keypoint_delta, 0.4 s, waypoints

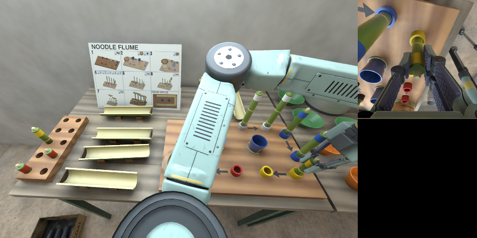R 396 413 190, -22 97 -2, 14 1 -99, 20. Base. Head -8 48. Camera 519, 0 74 67, 100 0 0

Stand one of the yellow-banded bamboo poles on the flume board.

R500501500497500520503500480 B500500500
